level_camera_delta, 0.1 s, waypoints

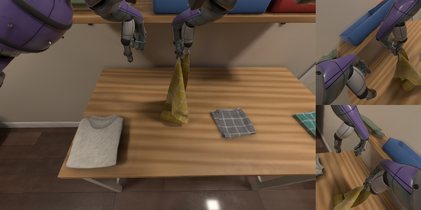R 67 209 357, 0 100 0, -47 0 88, 0, tips 13 43 124, 22 48 125, 2 48 126, -12 47 122. L -66 200 361, 0 100 1, -34 1 -94, 50, tips 15 -14 124, 21 -79 126, 4 -79 125, -13 -80 122. Base. Head 0 52. Camera 1316, 0 78 62, 100 0 0

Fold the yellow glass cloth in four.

R500500500t505526487i497484493m503490495r500500500 L500500500500499500499t500501500i499501500m500500500r500500500 B500500500 E498499
